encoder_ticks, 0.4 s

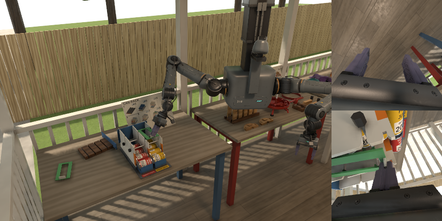R joints 47 130 -73 128 -38 -21 154, 264 -666 1015, 39 -47 -79, 85 51 12, 4. L joints 106 50 -113 117 -76 5 -56, 425 249 949, 0 -1 -100, -54 -84 1, 74. Torso joints 402. Base. Camera 1642 -523 1872, -89 -4 -44, -2 100 -4
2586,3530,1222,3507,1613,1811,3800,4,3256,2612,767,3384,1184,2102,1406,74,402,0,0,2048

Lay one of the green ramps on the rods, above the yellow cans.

2582,3488,1147,3490,1682,1759,3768,0,3255,2612,767,3384,1184,2102,1406,74,402,0,0,2048
